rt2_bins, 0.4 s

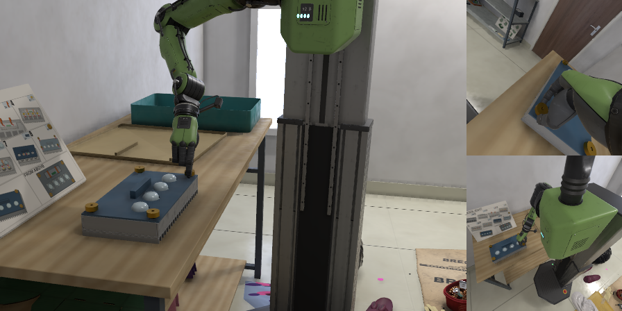R 227 -278 67, 1 0 -100, 95 31 1, 10, tips 13 30 124, 18 66 126, 7 44 70, -10 42 62. Base. Camera 1295 256 461, -89 -35 -28, -36 93 2

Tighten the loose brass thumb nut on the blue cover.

0 128 128 128 128 128 128 209 127 116 130 126 140 130 128 128 128 128 128 128 128 128 128
